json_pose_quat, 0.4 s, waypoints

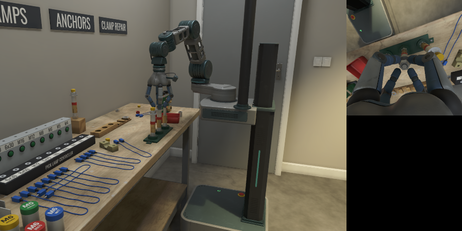R 323 347 157, 0 0 -100, 89 46 0, 32, tips 0 -26 158, 26 0 157, 0 26 158, -26 0 157. Base. Camera -161 1585 452, 30 -92 -26, -95 -32 1
{"arm": {"position": [0.323, 0.347, 0.157], "rotation": [0.001, -0.520, -0.854, 0.000], "gripper": 0.032, "thumb": [0.000, -0.026, 0.158], "index": [0.026, 0.000, 0.157], "middle": [0.000, 0.026, 0.158], "ring": [-0.026, 0.000, 0.157]}, "base": [0.000, 0.000, 0.000]}

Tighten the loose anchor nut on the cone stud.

{"arm": {"position": [0.323, 0.348, 0.157], "rotation": [0.002, -0.091, -0.996, 0.000], "thumb": [0.000, -0.025, 0.158], "index": [0.025, 0.000, 0.157], "ring": [-0.025, 0.000, 0.157]}}
